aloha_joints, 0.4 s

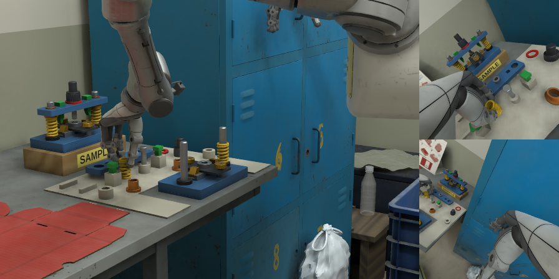R joints -30 74 70 131 -89 103 -141, 288 -456 312, -11 12 -99, 94 -31 -14, 104, tips 9 -10 133, 25 112 135, 7 113 135, -11 113 131. L joints 101 24 -125 103 31 -36 114, 613 -89 44, 0 0 -100, -87 50 0, 20, tips 16 -33 134, 25 -68 135, 7 -69 135, -11 -44 70. Torso joints 707. Camera 89 1317 466, 22 -94 -25, -97 -23 -1
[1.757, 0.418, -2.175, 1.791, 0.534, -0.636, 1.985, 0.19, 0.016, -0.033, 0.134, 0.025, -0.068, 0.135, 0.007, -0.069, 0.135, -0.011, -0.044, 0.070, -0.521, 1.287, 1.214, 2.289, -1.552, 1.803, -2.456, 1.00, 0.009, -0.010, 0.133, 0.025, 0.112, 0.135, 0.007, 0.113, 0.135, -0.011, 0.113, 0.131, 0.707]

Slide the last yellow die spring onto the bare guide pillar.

[1.787, 0.434, -2.170, 1.822, 0.557, -0.640, 1.978, 0.04, 0.017, -0.041, 0.132, 0.025, -0.065, 0.134, 0.006, -0.065, 0.133, -0.011, -0.043, 0.065, -0.521, 1.286, 1.215, 2.289, -1.552, 1.803, -2.456, 1.00, 0.009, -0.010, 0.133, 0.025, 0.112, 0.135, 0.007, 0.113, 0.135, -0.011, 0.113, 0.131, 0.707]
